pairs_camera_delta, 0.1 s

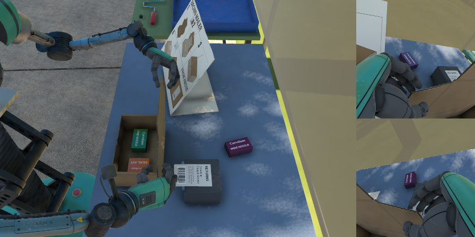R -55 133 787, 0 -34 94, 100 2 0, 24, tips 15 27 124, 21 66 125, 4 65 125, -13 67 122, -28 69 109. L -48 -118 1007, -3 98 -18, -100 -3 2, 23, tips 15 -28 125, 21 -65 126, 4 -66 125, -12 -67 122, -28 -69 109. Base. Camera 876, 0 -65 -76

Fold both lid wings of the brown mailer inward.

R: position x=-1 y=-3 z=+7 rotation rx=+0.0 ry=+0.2 rz=+0.2 grip=-7 thumb thumb_x=+0 thumb_y=+4 thumb_z=+0 index index_x=+0 index_y=-4 index_z=+0 middle middle_x=+0 middle_y=-4 middle_z=+0 ring ring_x=+0 ring_y=-6 ring_z=+0 little little_x=+0 little_y=-5 little_z=+0 | L: position x=+0 y=+7 z=-1 rotation rx=+0.0 ry=+0.0 rz=-0.1 grip=-9 thumb thumb_x=+0 thumb_y=-5 thumb_z=+0 index index_x=+0 index_y=+6 index_z=+0 middle middle_x=+0 middle_y=+5 middle_z=+0 ring ring_x=+0 ring_y=+5 ring_z=+0 little little_x=+0 little_y=+5 little_z=+0 | base forward=+0 left=+0 turn_left=+0.0
